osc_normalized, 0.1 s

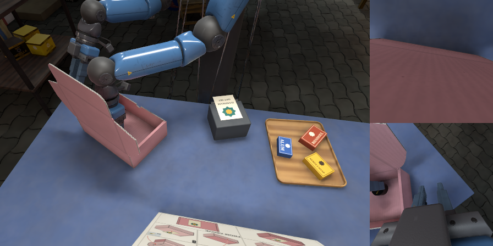R 502 -218 135, 62 0 -79, 0 -100 0, 26. L 557 -3 54, 17 0 -99, 0 -100 0, 62. Base. Camera 770 443 638, -52 -37 -77, -60 80 2

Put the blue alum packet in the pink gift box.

[0.000, 0.000, 0.000, 0.000, 0.000, 0.000, 0.44, -0.013, 0.011, 0.107, 0.001, 0.001, 0.007, -0.33, 0.000, 0.000, 0.000]
